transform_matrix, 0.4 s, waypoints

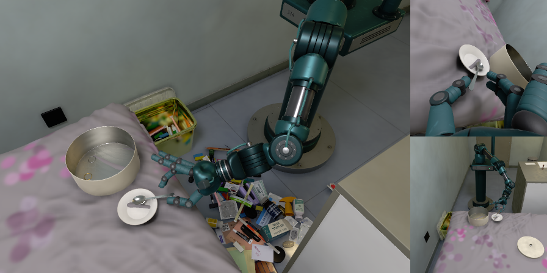R 850 264 604, 87 -35 -34, -7 -78 63, 30, tips 0 -26 145, 35 102 130, 12 23 146, -12 23 147, -35 102 130. Camera 997 676 1346, -35 -54 -77, -84 54 0
matrix: 0.486 -0.069 0.872 0.850 0.523 -0.776 -0.353 0.264 0.700 0.627 -0.341 0.604; gripper: 0.030; thumb: 0.000 -0.026 0.145; index: 0.035 0.102 0.130; middle: 0.012 0.023 0.146; ring: -0.012 0.023 0.147; little: -0.035 0.102 0.130

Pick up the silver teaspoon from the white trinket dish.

matrix: 0.487 -0.069 0.870 0.848 0.522 -0.776 -0.354 0.260 0.700 0.627 -0.342 0.603; thumb: 0.000 -0.025 0.145; index: 0.035 0.105 0.127; ring: -0.012 0.023 0.146; little: -0.035 0.105 0.127
